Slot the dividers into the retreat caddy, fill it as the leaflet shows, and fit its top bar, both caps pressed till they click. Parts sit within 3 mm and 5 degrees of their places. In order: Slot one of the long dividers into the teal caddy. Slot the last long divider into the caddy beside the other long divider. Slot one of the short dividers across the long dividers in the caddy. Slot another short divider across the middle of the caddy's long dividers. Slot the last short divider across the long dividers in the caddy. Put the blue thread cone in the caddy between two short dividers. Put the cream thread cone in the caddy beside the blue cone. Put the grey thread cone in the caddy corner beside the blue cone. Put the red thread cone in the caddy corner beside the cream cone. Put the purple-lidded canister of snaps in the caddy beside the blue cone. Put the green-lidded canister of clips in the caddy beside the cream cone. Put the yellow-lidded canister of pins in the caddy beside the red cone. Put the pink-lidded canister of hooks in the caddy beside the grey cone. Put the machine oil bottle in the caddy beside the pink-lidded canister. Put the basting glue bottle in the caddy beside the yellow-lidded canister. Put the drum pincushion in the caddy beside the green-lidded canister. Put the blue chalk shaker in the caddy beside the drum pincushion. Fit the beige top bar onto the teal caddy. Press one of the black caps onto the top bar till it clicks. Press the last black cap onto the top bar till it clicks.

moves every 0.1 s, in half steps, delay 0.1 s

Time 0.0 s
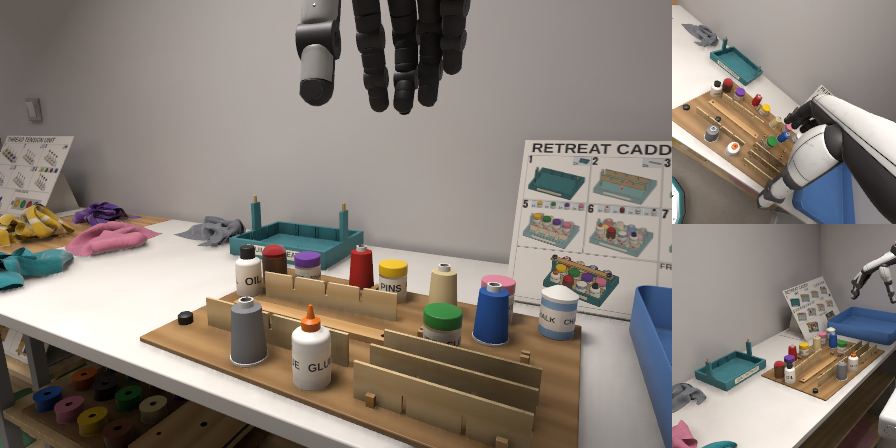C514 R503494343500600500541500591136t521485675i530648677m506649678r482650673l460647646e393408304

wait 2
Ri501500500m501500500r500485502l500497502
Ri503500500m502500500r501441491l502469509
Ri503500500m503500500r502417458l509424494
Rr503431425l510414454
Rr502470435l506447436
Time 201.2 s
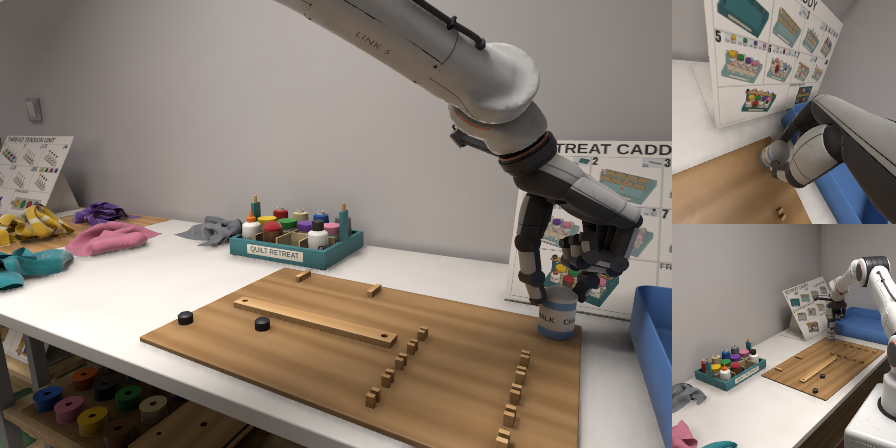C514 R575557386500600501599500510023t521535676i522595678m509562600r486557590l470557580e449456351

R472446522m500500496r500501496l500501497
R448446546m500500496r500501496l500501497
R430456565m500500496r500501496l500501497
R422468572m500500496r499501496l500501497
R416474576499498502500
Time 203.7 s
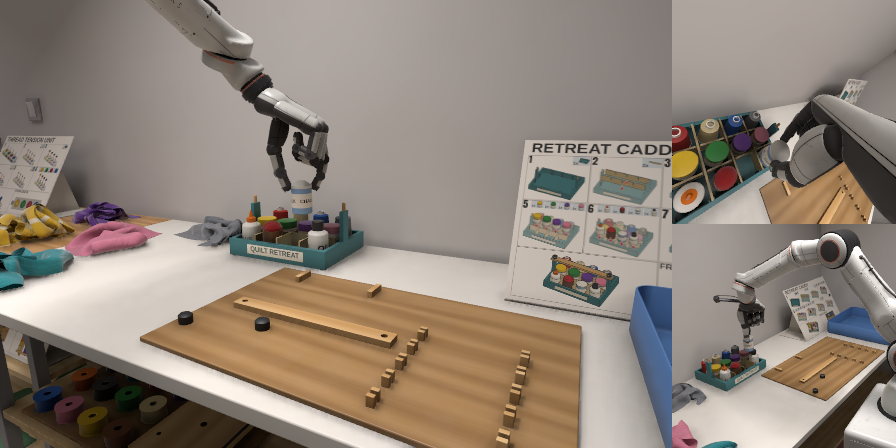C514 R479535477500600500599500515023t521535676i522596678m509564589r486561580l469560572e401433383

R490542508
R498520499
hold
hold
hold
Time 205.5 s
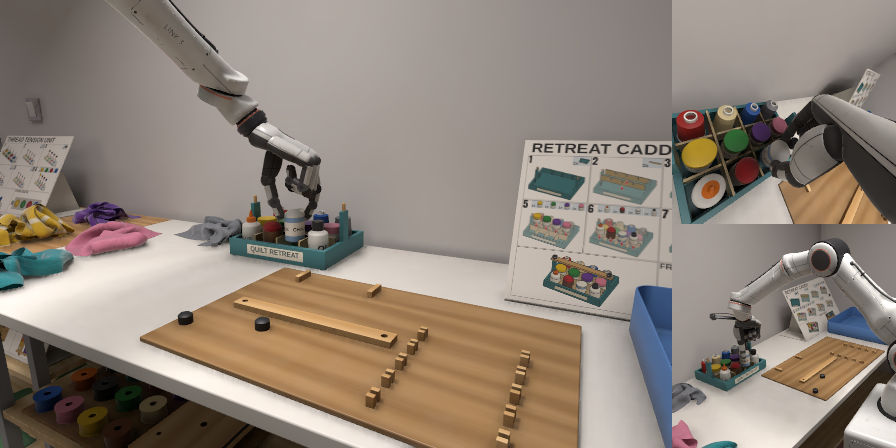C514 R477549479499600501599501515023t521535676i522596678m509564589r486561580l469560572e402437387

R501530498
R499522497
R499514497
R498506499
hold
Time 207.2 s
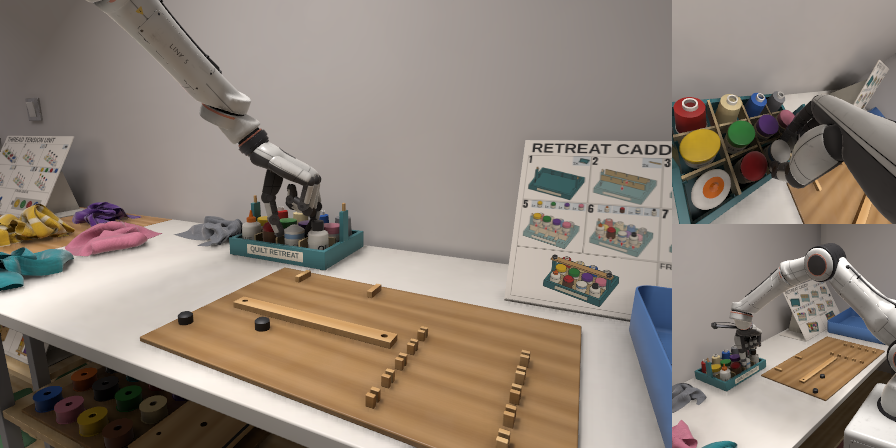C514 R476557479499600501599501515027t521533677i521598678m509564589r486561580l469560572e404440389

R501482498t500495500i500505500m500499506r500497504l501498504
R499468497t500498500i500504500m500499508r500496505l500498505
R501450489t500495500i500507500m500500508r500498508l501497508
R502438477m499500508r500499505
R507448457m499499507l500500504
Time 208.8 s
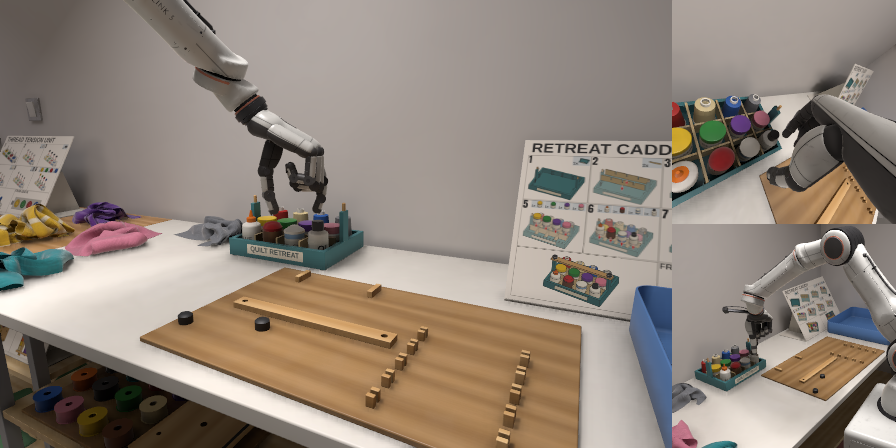C514 R478542467498600501599501515056t521514678i521621680m509562605r486557594l470556584e401428377

Rt501473498i501524497
Rt501482497i501515497
hold
Rt500497499
hold
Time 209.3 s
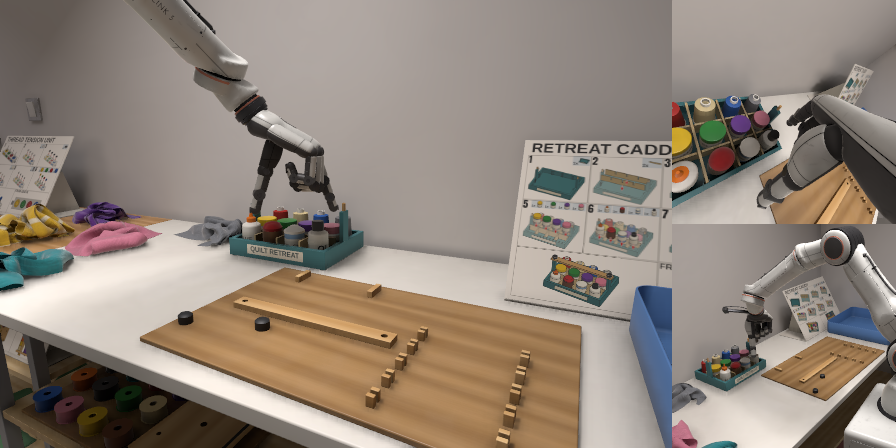C514 R478542467498600501599501515099t522484675i522647677m509562605r486557594l470556584e401428377

hold
R501504483t500506502i500498501
R503510464500496500500t500512501i500492501
R507516442500486500500t499515501i499488501
R510520425500478500500t499511500i499488500
R512522417499470502500t500510500i500489500
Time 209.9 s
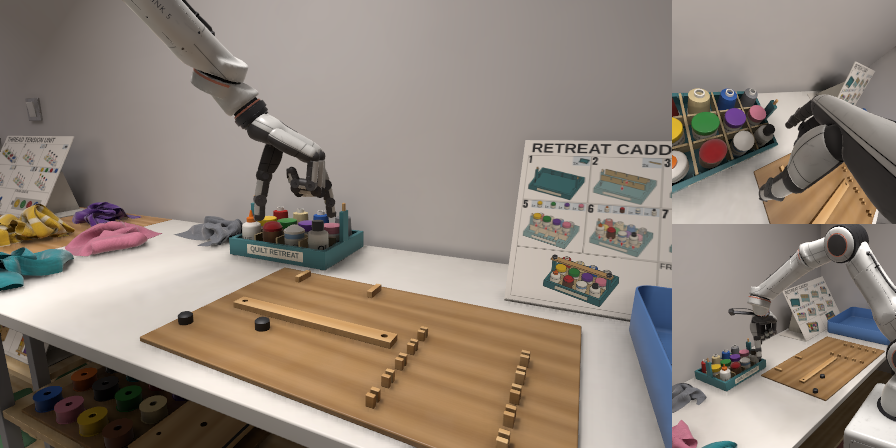C514 R479544460499600501598501520082t522496677i522638678m509562605r486557594l470556584e401426373

R512522417496466505500t500512500i500489500
R512520426494470508500t500512500i500488500
R511520434493472510500t500511500i500489500
R510516441494474508500t500510499i500489496
R508514444497478507500t500509496i500488489
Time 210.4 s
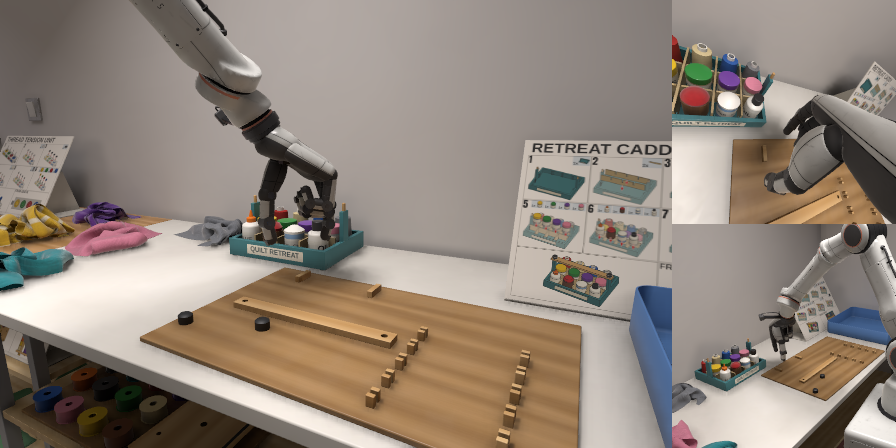C514 R482551440494600496588507547056t521513677i521619678m509562605r486557594l470556584e404421362

R507512451497480505500t500509490i501488481
R506514454497482505500t501509483i502489483
R506510459501484503500t501506487i502490490
R504510462504484502500t501503491i501497497
R503508466504486500500t501505494i500496500
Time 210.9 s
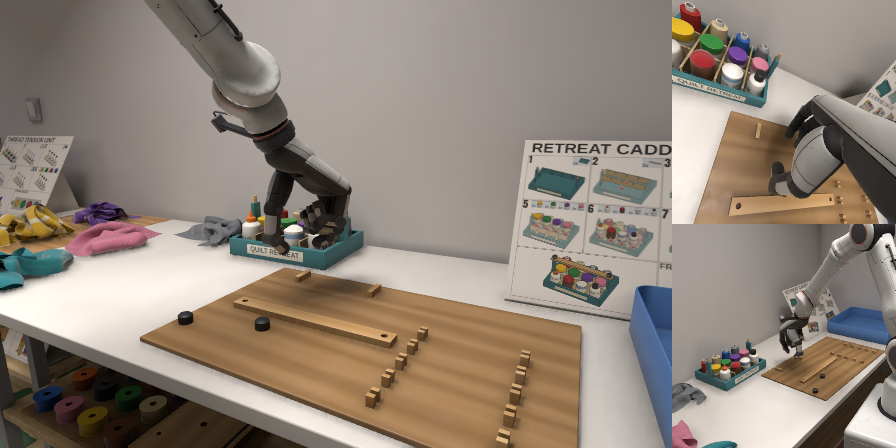C514 R484555426491599492576512563029t523529660i524597656m509562605r486557594l470556584e407420356

R503508466503486499500i500498500
R503508466503486499500
R503508466505488498500t500502499
R502508468505488498500t500502500
R502508468504486495500t500502500i500499500
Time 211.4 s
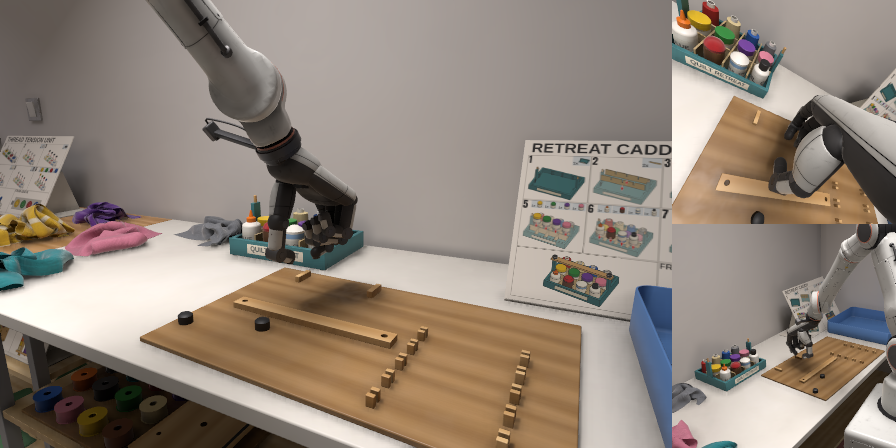C514 R485558417494600495568508573023t523534655i524596657m509562605r486557594l470556584e409419352

R501508470504486495500t501505499i501495499m500500498r500500498l501500499
R504508469504488495500t500501500i500499500m500500501r499500500l501500500
R505510460504486495500t501502500m500500501r500500501
R506516443506482496500r500500501l500500501
R506520434506480496500i500501500
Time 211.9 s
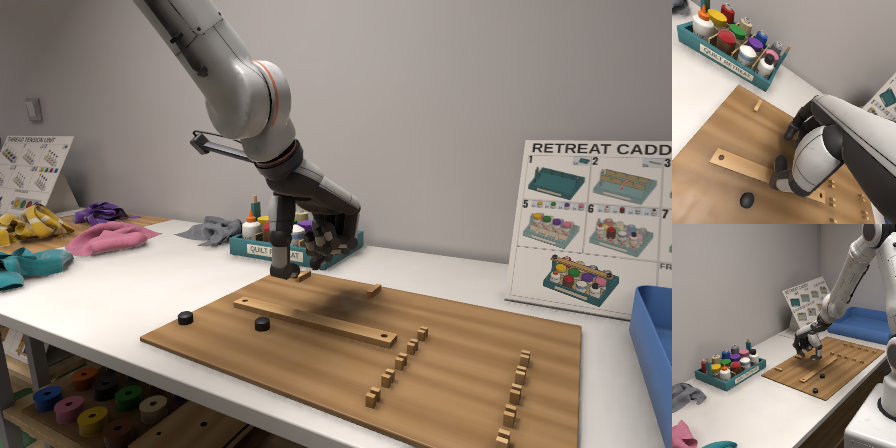C514 R487560407499600498558502582019t524538655i524594657m509562606r486557594l470556584e412419347

R506516445
R503510464500494500500
R499506482
hold
R498498499
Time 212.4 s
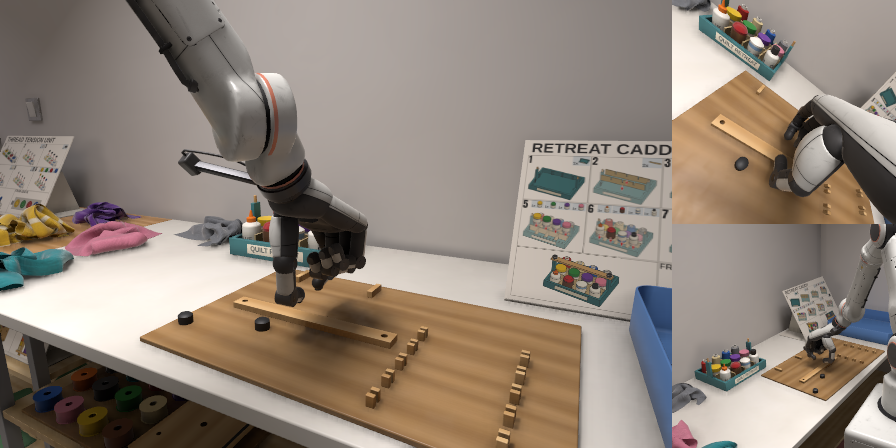C514 R488564397500600501551499586019t524539655i524595657m509562606r486557594l470556585e415420344

hold
hold
R500510500
R500524500
R498536499
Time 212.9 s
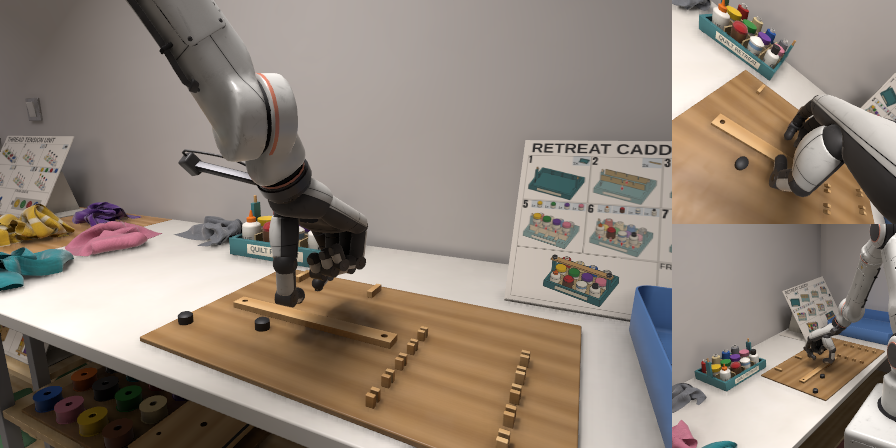C514 R488565397500600500551500586019t524539655i524595657m509562606r486557594l470556585e416421344

R498540499
R500536500
R500524500t500503500i500497500
R498512499t500505500i500495500
R498504499i500495500
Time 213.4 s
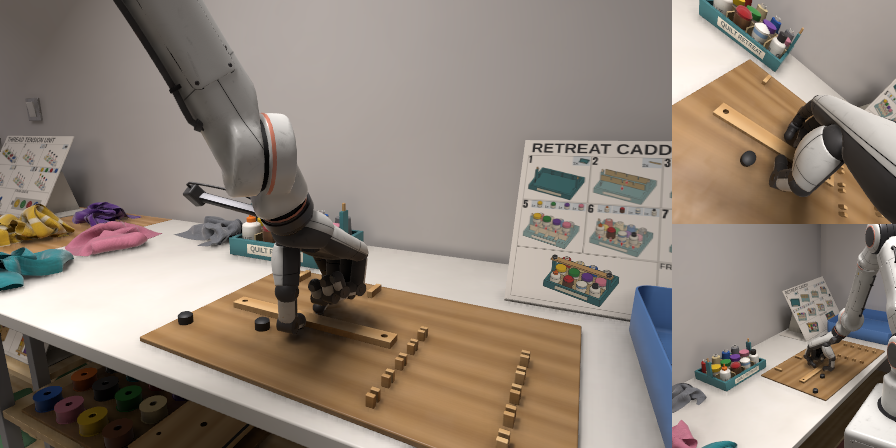C514 R489574397499600500551500586017t524540655i524594656m509562606r486557594l470556585e422425346

Ri501495500
Rt500497500i501495500
Ri501495500
Ri500495500
Ri500495500
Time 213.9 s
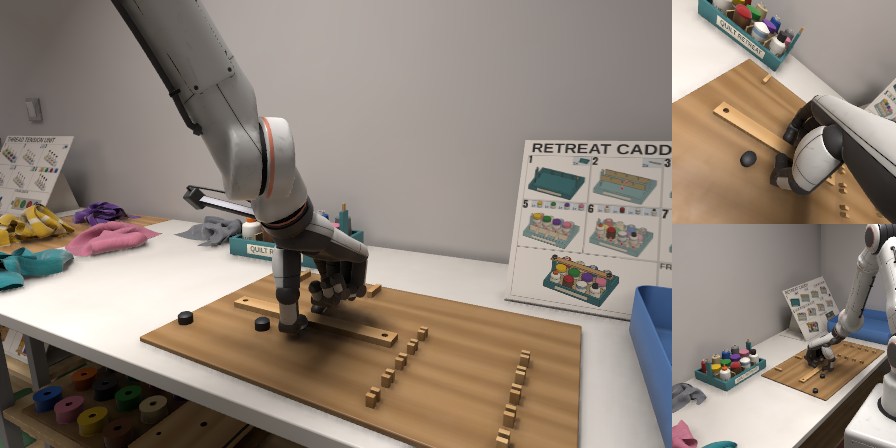C514 R489574398500600501551500586013t524541655i525589657m509562606r486557594l470556585e422425346

Ri500495500
Ri501495500
Ri501495500
Rt500504499i500498499
Rt501509498i501496498m500500497r500500497l500500497
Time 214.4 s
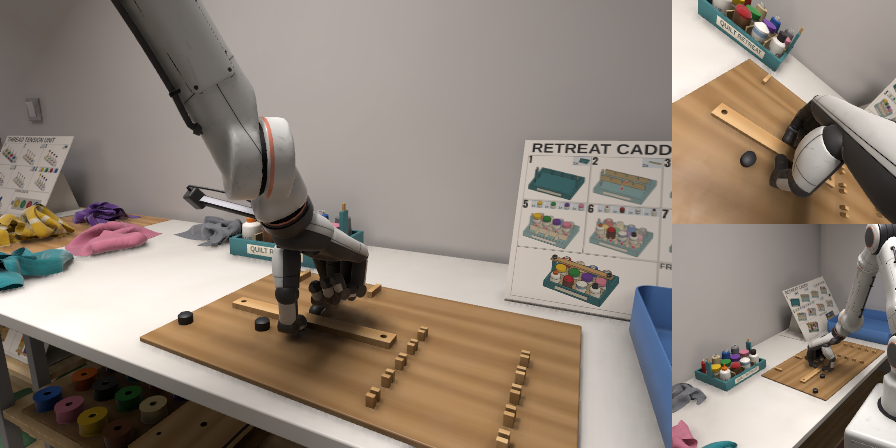C514 R489574398500600501551500586012t524539655i526584657m509562606r486557594l470556585e422425346

Rt501513496i501492495m500499495r500500496l501500496
R496492498t501512496i502490495r500500496l501501496
R496482498t501512496i502489495m500500495r500500496l501501496
R498468499m500500495r500500496l501501496
R500464500t501511496r500501496
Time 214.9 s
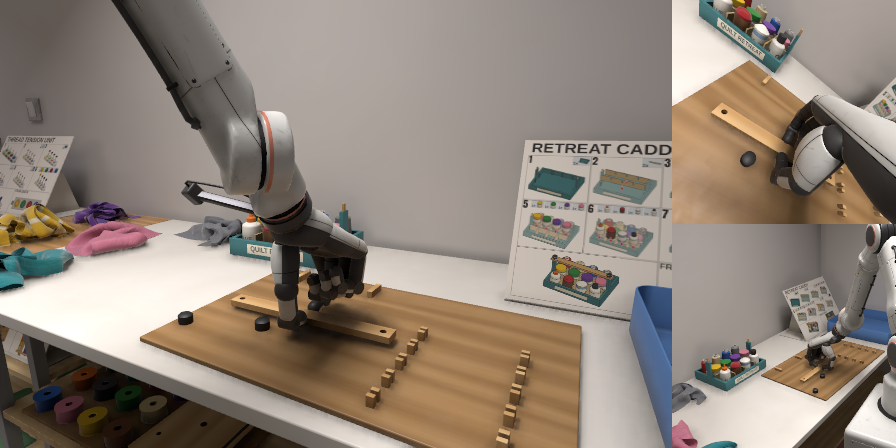C514 R488571397500600500551500586009t524543654i526584656m509561598r486557588l470557578e420423345

R500468500m500500496r500501496l500501497
R498478499m500500496r500501496l500501497
R498488499
Rm500501496r499501497l500501497
hold
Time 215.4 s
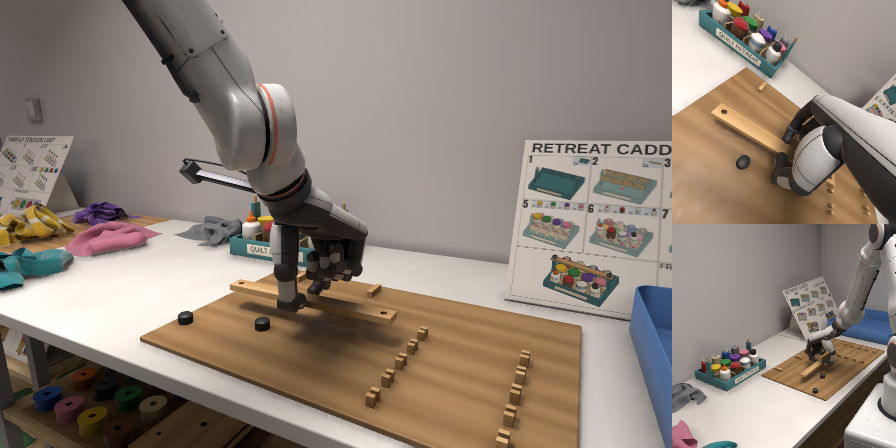C514 R489566397500600500551500586009t524543654i526584656m509561592r486558582l470558574e416421344

R498498499m500502498r499502498l500501498
R497496501m500502498r500502498
R498486514
R496476531
R493470558
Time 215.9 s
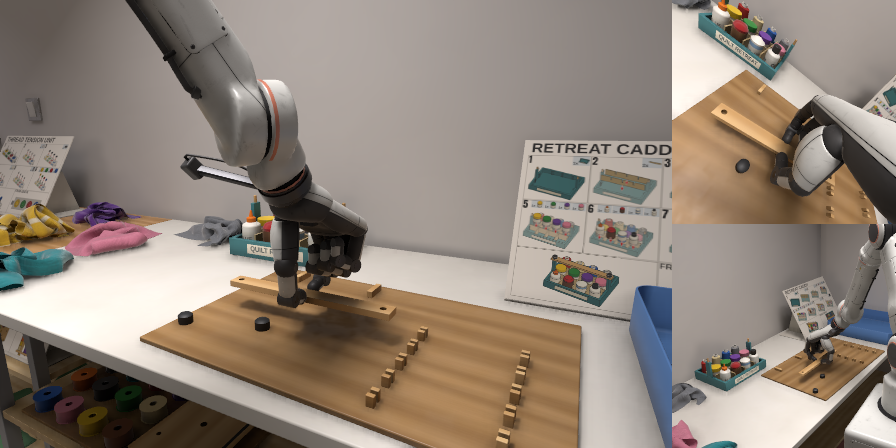C514 R488564401500600500551500586010t524543654i526584656m509564589r486560580l469559572e415420345

R490466584
R488466598
R488468602
R486472606
R486472606
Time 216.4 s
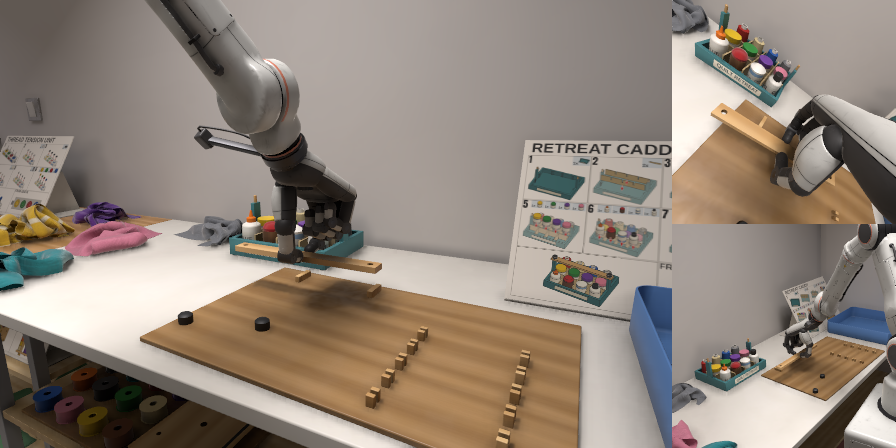C514 R486556424500600500551501586010t524543654i526584656m509564589r486560580l469559572e411420352

R488470607503498499500
R489470605
R487470609
R487470609
R488470607
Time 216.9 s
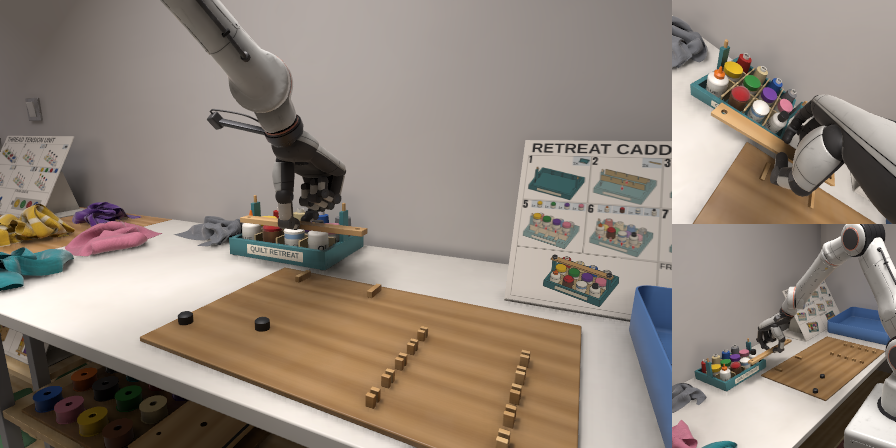C514 R482549456500600500550501587010t524543654i526584656m509564589r486560580l469559572e410425366

R489472605
R487472609
R486474606
R486478602
R489484594
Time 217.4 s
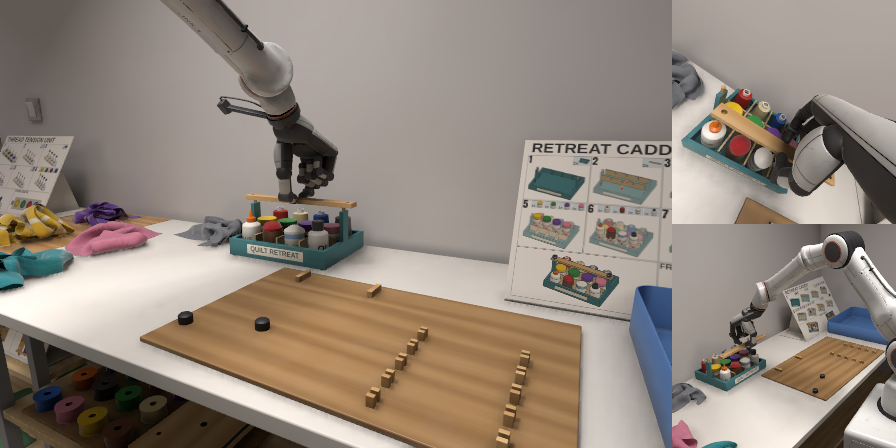C514 R480543483499600499550501587010t524543654i526584656m509564589r486560580l469559572e411432377

R492498569
R494506541
R497504516
hold
hold
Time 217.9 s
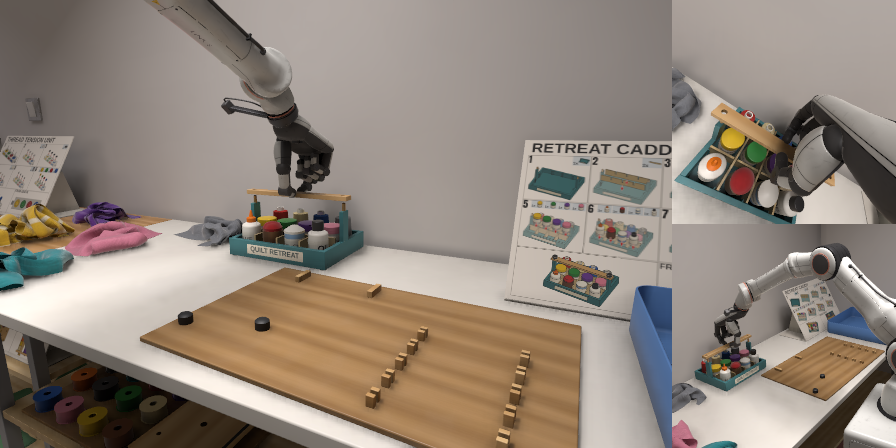C514 R478543497500600500550500587010t524543654i526584656m509564589r486560580l469559572e412441386

R500500496503500499500
R499500497
hold
hold
hold
R501500498499498502500
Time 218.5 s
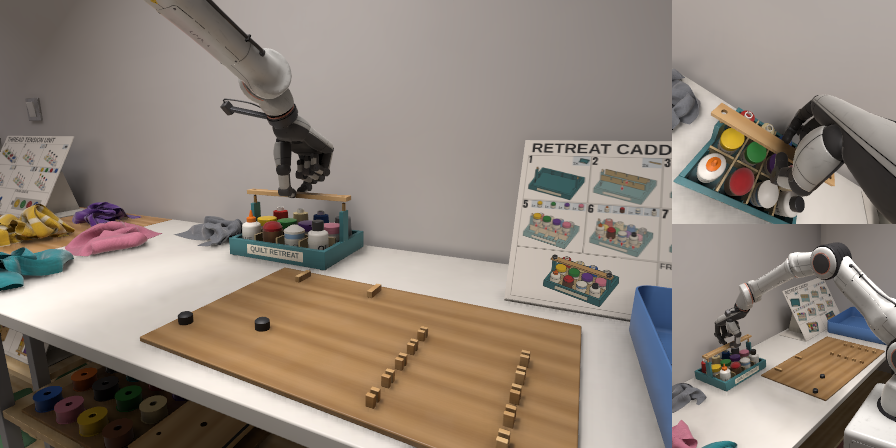C514 R478543497500600501550499587010t524543654i526584656m509564589r486560580l469559572e412441385

R501502498497498503500
hold
hold
hold
R499498497
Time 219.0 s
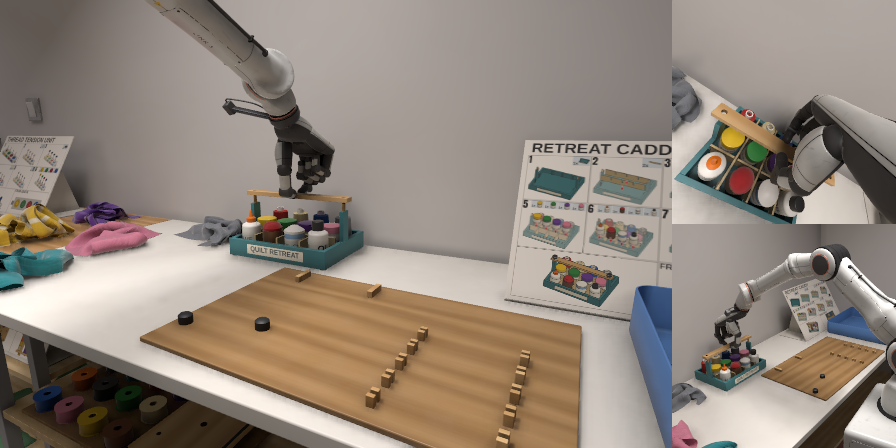C514 R478544497499600499549501587010t524543654i526584656m509564589r486560580l469559572e412442386

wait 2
R501498498
R501500498
R499502497
R499504497
R498504499
R498504499
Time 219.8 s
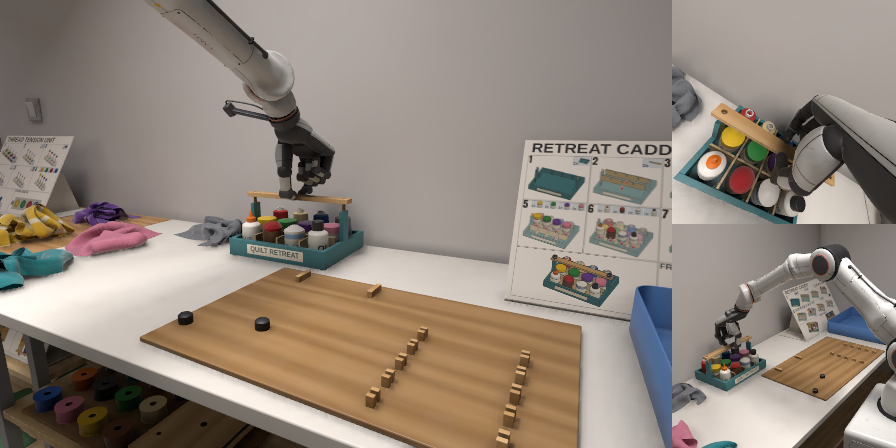C514 R478545496499600499549501587010t524543654i526584656m509564589r486560580l469559572e413442386

R499502497
hold
hold
hold
R498504499
R498510499
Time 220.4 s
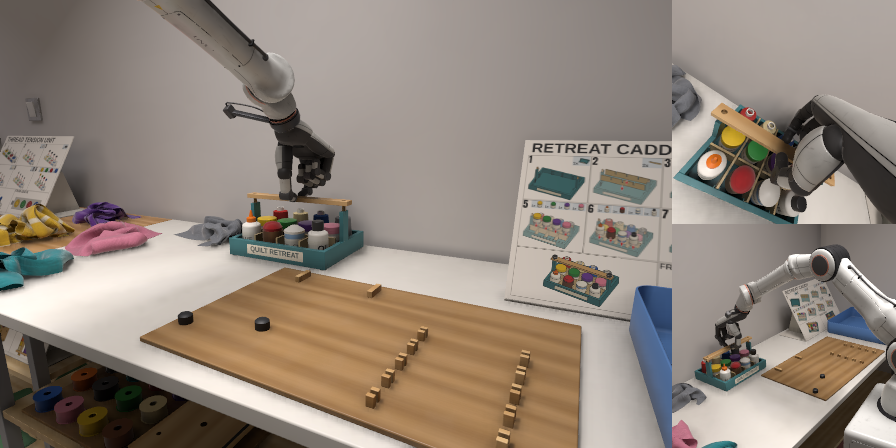C514 R478546496499600499549501587010t524543654i526584656m509564589r486560580l469559572e413442386

R498512499
R499510497
R501506498
R501502498
R500500500500500500500
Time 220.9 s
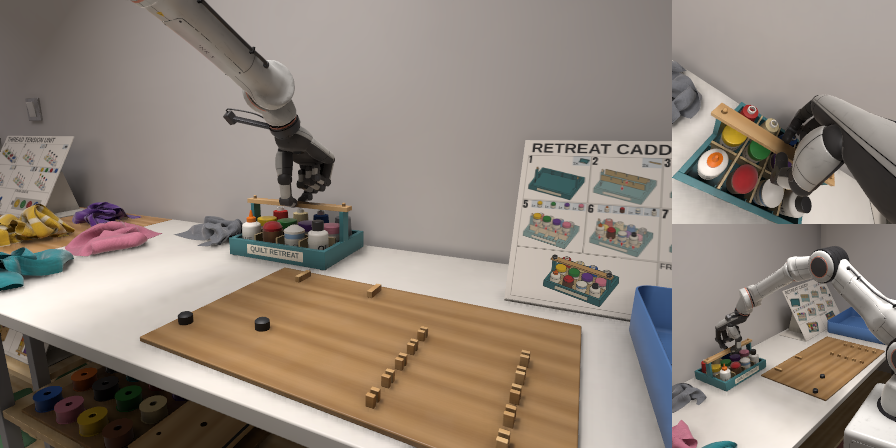C514 R478549497499600499549501587010t524543654i526584656m509564589r486560580l469559572e413443387

hold
R499500497
hold
Rt502509497i501492497r500501499
Rt500503499i500497499r500501500
R499502497t500499500i500501500r500499500
Rt500498500i500501500r500499500
Rt500498500i500502500
Rt500498500i500502500
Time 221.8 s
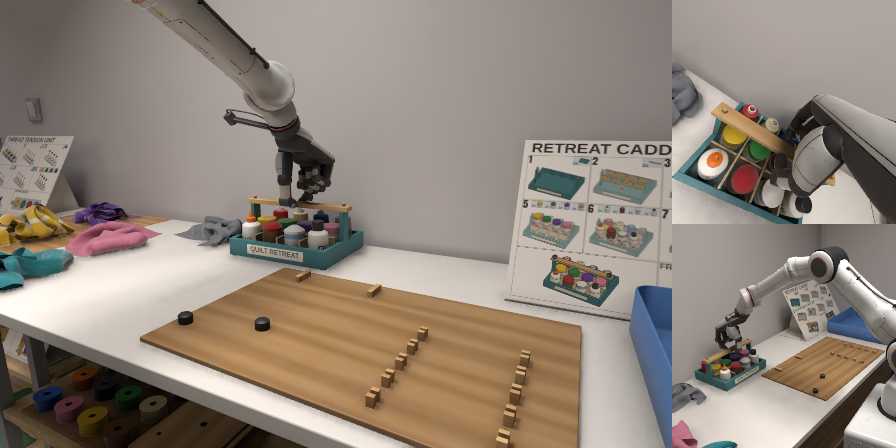C514 R478549496499600499549501587013t525541655i526586657m509564589r486560580l469559572e413444387

R498492499
R498476499t499496500i499506500m500499505r500499502l501498503
R499462493t500498500m500499508r500499505l500498505
R497464463t500501500m500499508r500498510l501496506
R496476428t500502500m500500509l501498507
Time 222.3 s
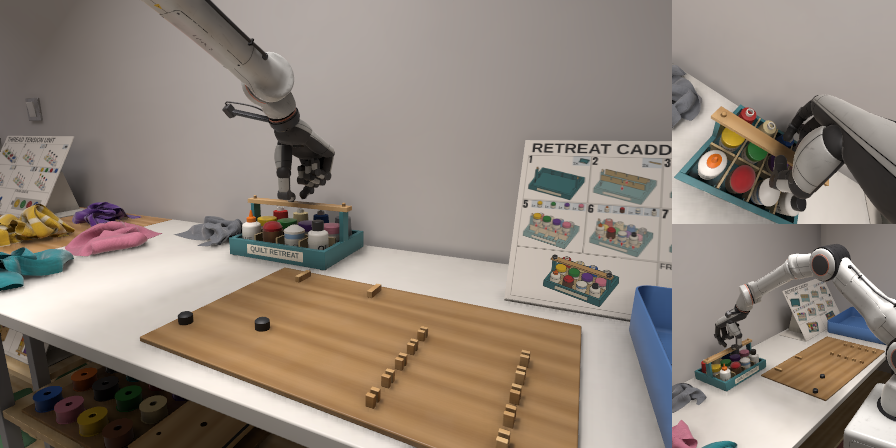C514 R478544494499600499549501587019t524538654i525593657m509563596r486558585l469556577e412439384

R495494405m500499508r500499506l501500505
R492508397499502502500m500499506l500501504
R492520393r500500503l500500503
R493522391m500500502
R494524394498500499500
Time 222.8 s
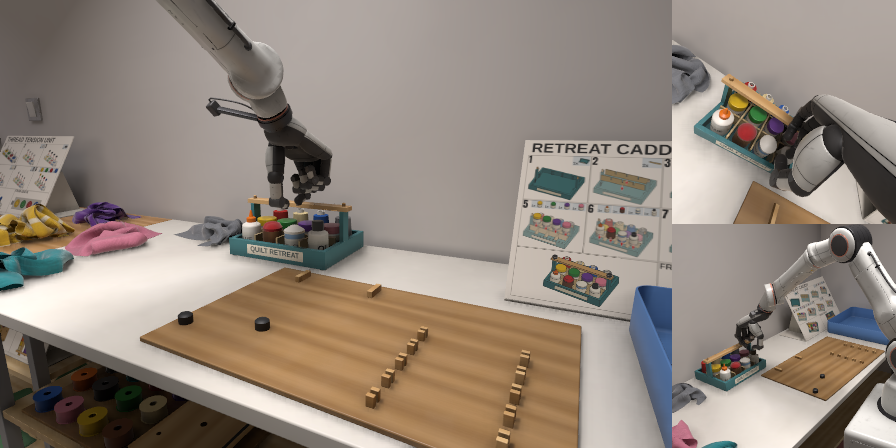C514 R476546467499600500550500587017t524539655i525593657m509561605r486557593l470555584e408426369

R492524393
R492524395497502501500r499500501
R492526393
R493528391
R494526394499500502500
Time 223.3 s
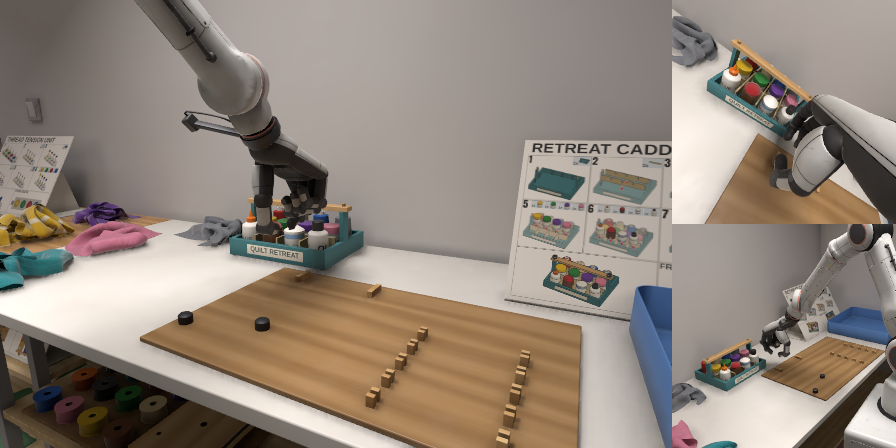C514 R475552438500600500551500586017t524539655i525593657m509562606r486557594l469555584e405419356

R492526393
R492526395500502500500
R491528392
R492528393
R493526400
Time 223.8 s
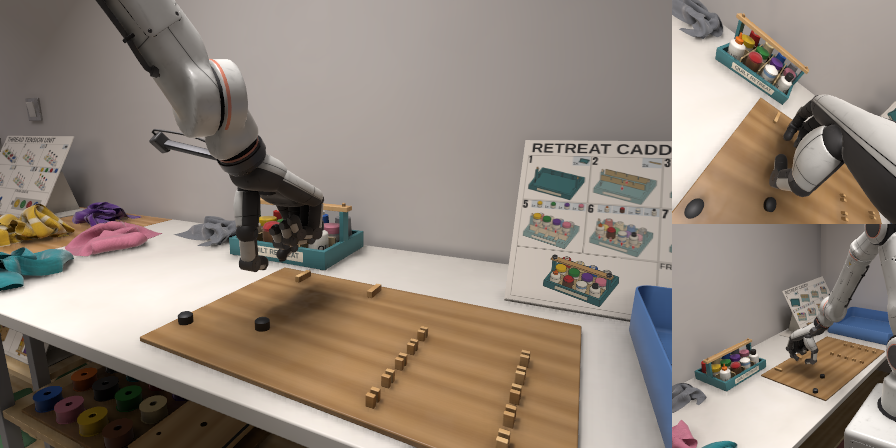C514 R473558412500600501552499585017t524539655i525593657m509562606r486557594l469555584e403415348

R493524411
R494518431
R496512456497502501500
R497508479
R499502493
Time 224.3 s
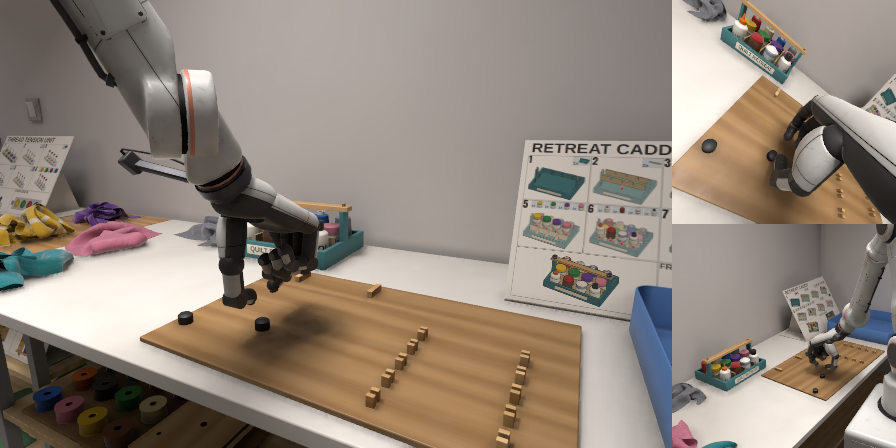C514 R472563393500600501553499585017t524539655i525593657m509562606r486557594l469555584e404414341

hold
hold
R500510500
R500524500
R500536500
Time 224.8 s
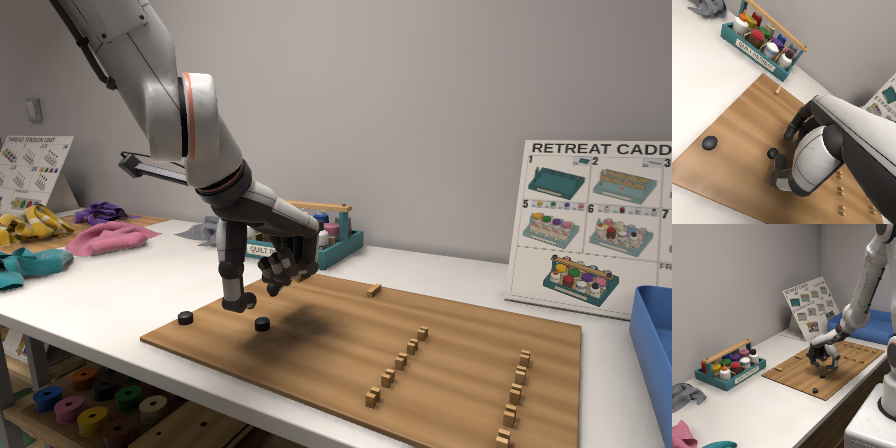C514 R472566393500600500553500585017t524539655i525593657m509562606r486557594l469555584e406415342

R500540500
R498536499
R498526499t500503500i500497500
R500514500t500505500i500495500
Ri500495500
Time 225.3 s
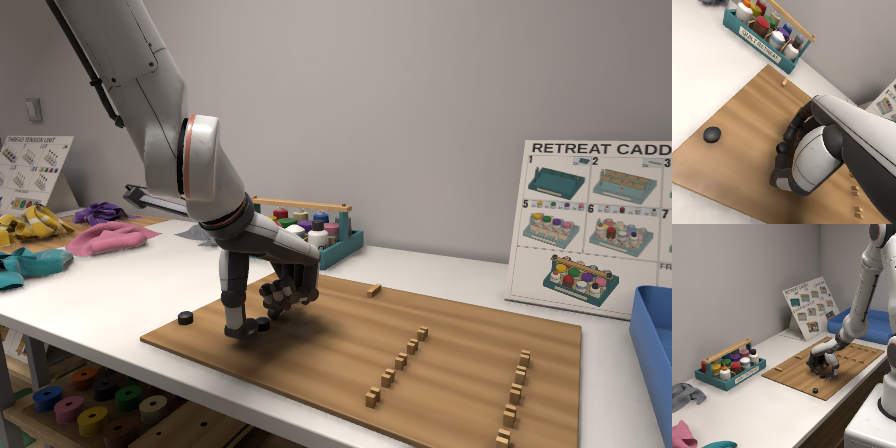C514 R472574393500600500553500585015t524541655i525592657m509562606r486557594l469555584e413419344

R498500499t500503500i500495500
Rt500502500i500495500
Rt500502500i501495500
Rt500503500i501495500
Rt500500499i500498499
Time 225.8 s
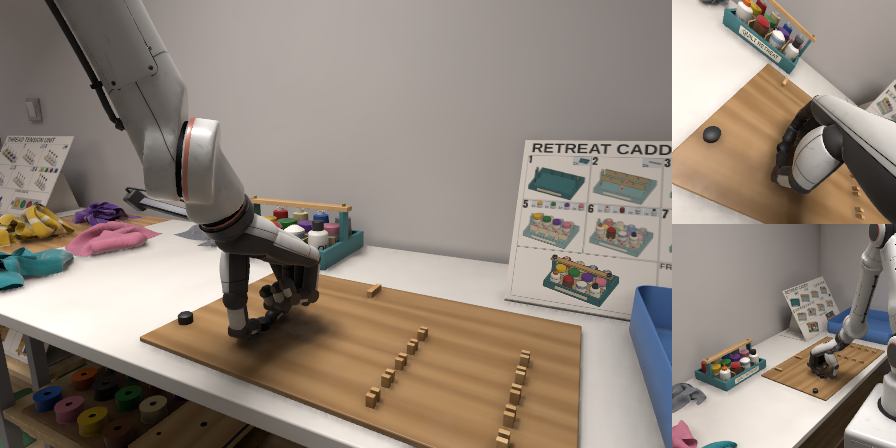C514 R472574394500600500553500585007t524545655i525586657m509562606r486557594l469555584e413419345

Rt501504498i501495497m500500497r500501497l501501498
Rt501508496i501492495m500499495r500500496l501501496
Rt501509496i501491496r500500496
Rt501510496i502491496m500500495r500500496l501501496
Rm500500495r500500496l501501497
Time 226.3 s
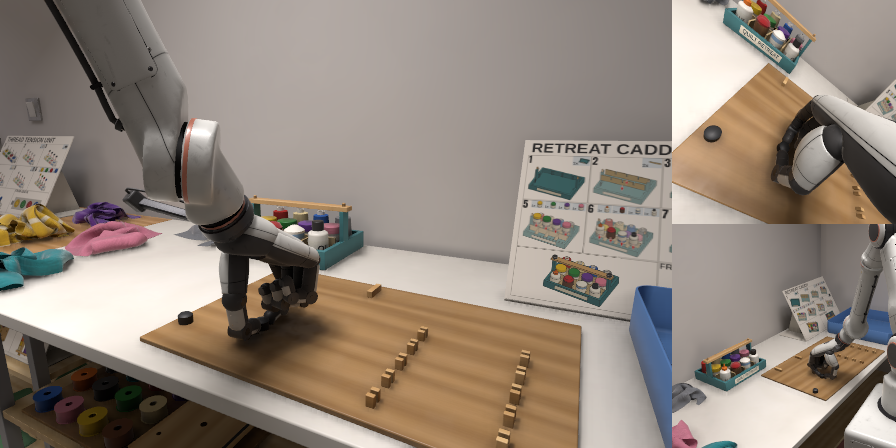C514 R472575393500600500553500585005t525547653i525584656m509561601r486557590l470556580e414419345

R500496500i502491496r500501496l501501497
R500482500t501509497m500500496r500501496l500501497
R500466500m500500496r500501496l500501497
R506446516
R514436537m500501496r500501496l500501497
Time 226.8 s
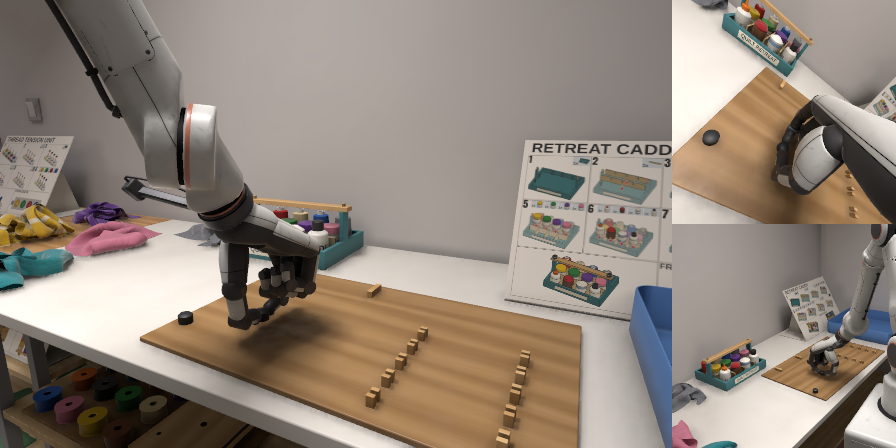C514 R472570394500600500553500585005t525547654i526584656m509561593r486558583l469558575e411418343

R522442563
R528452581499498502500
R533462590m500502498r499502499
R532468592500498500500
R532472592
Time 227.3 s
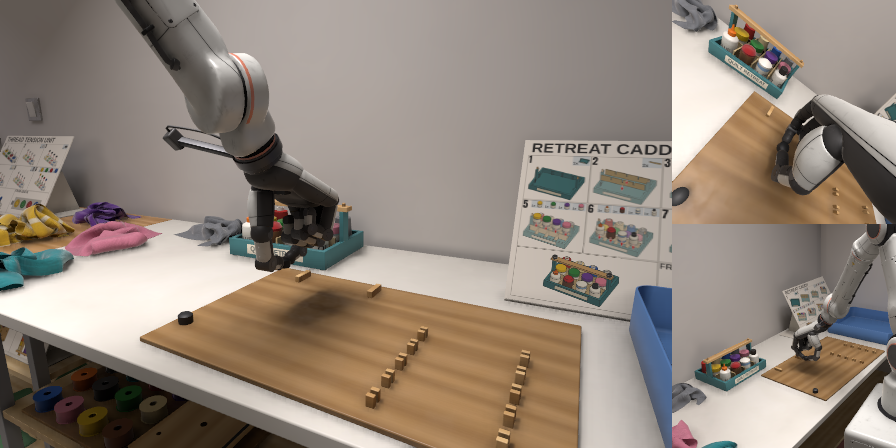C514 R480556414499600499552501585006t525547654i526584656m509563589r486560580l469559573e406416347

R532474592503498499500
R534474593
R535472596503498499500
R533472595
R534474593
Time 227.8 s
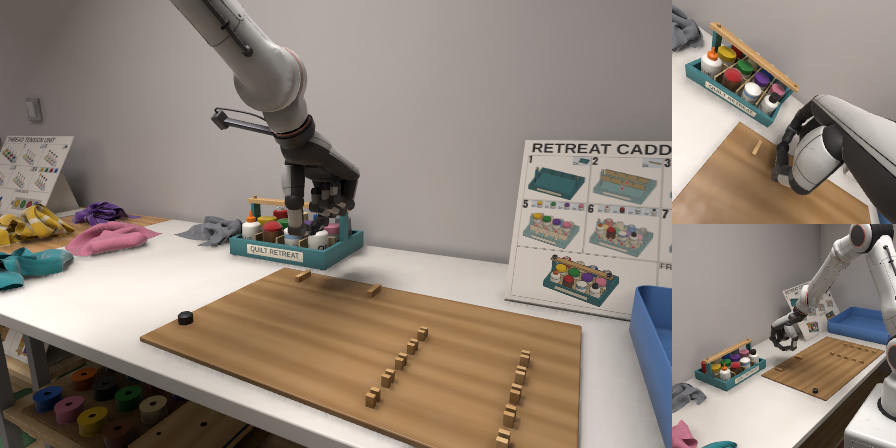C514 R490549442499600499550501587006t525547654i526584656m509564589r485560580l469559573e413424360

R532474592503498499500
R533474595
R533476595
R533478595
R531482589503498497500
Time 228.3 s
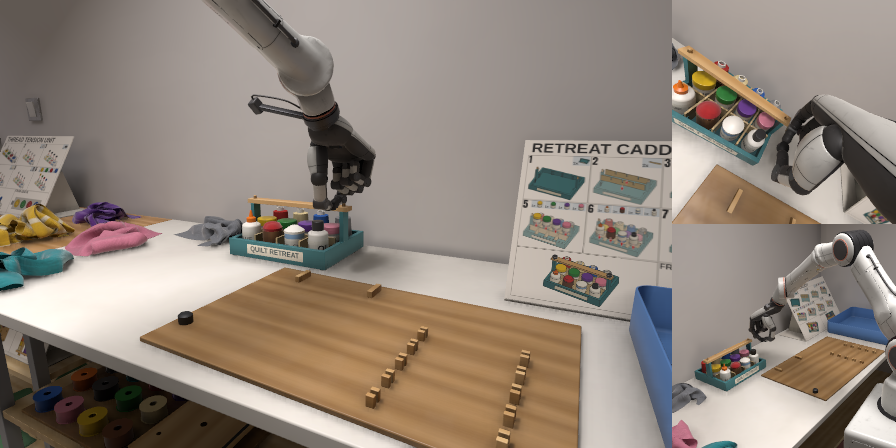C514 R499544465499600499549502587006t524547654i526584656m509564589r485560580l469559573e418432370

R527488579
R520498556
R513506535504500500500
R504506515
hold
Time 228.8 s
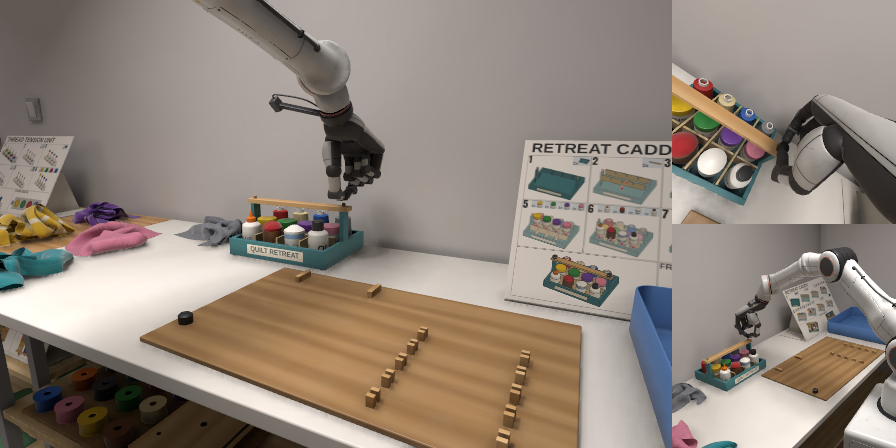C514 R505543481499600499548501588006t524547654i526584656m509564589r485560580l469559573e424446380

hold
hold
R502502496
R502504496503500499500
R501504498
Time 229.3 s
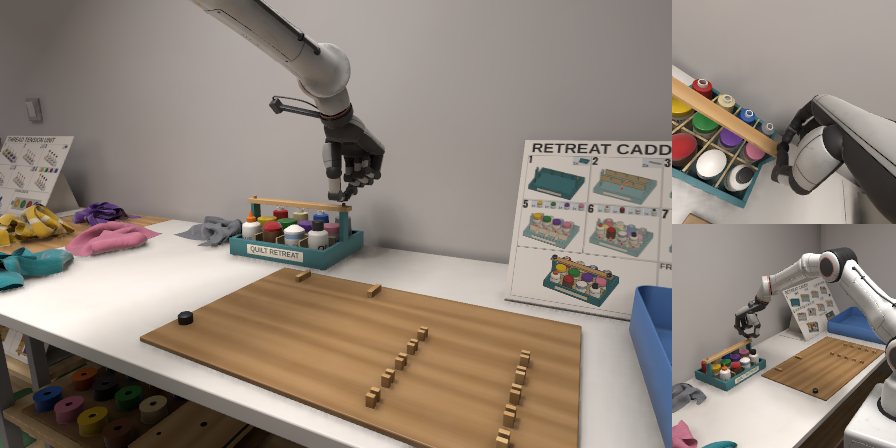C514 R505544481500600501548499588006t524547654i526584656m509564589r485560580l469559573e424446380

R499502497502500501500
R499504497
R499506497
R498504499t502509497r500501499
R498502499
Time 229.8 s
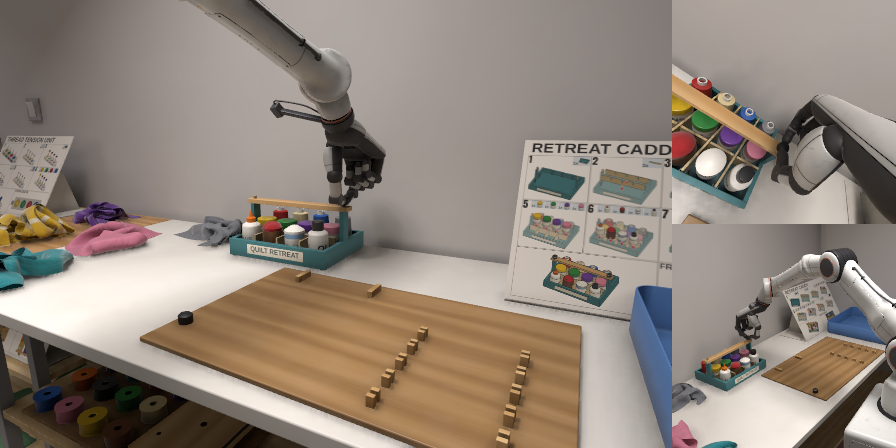C514 R505546481499600502548499588006t525547654i526584656m509564589r485560580l469559573e425446380

hold
hold
hold
R498502499
R499506497
R499510497
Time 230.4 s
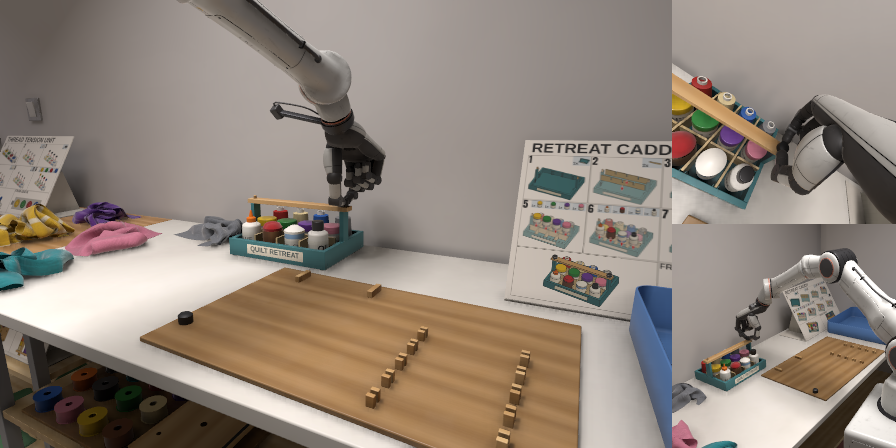C514 R505546481499600502548499588006t525547654i526584656m509564589r486561580l469559572e425447380

R499510497
R499514497500500500500
R499516497
R497514497500500500500
hold
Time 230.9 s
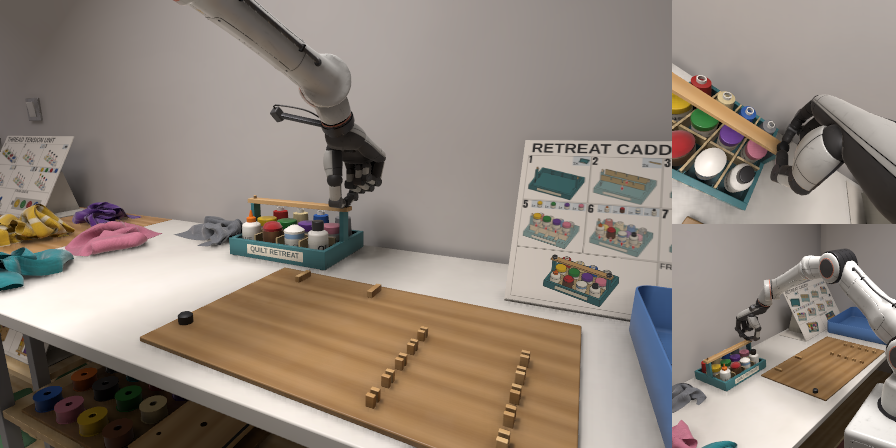C514 R505547481500600503548498588006t525547653i526584655m509564589r486561580l469559572e425447380

R497506497
R497500497
R499496497
R499494497
R499492497
